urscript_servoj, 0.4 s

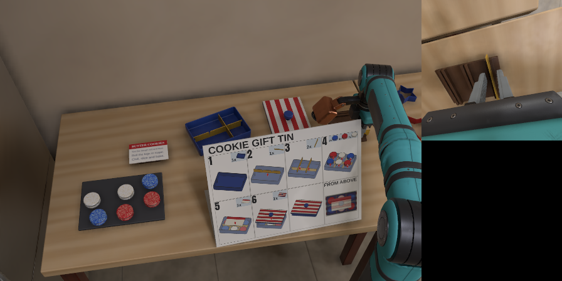R joints 8 -4 108 0 75 -107, 607 -73 35, 0 0 -100, -99 -16 0, 22. Base. Camera -325 347 1088, 65 4 -76, 3 -100 -3
servoj([0.1328, -0.0652, 1.8925, -0.0001, 1.3120, -1.8614])
rq_move(204)
set_base([0.000, 0.000, 0.0000])

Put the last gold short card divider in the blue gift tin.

servoj([0.1336, -0.0643, 1.8917, 0.0000, 1.3133, -1.8622])
rq_move(255)
